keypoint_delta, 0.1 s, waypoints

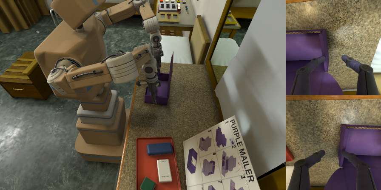R 71 699 595, 18 98 -2, 14 0 99, 43, tips 0 -31 146, 0 30 146. L 112 699 865, 17 98 -3, 14 1 99, 43, tips 0 30 146, 0 -30 146. Base. Camera 785, 0 75 66, 100 0 0

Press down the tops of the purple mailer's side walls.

R499512500500499496501500505t500500500i500501500 L500512500500500506499501497t500500500i500499501 B501500500
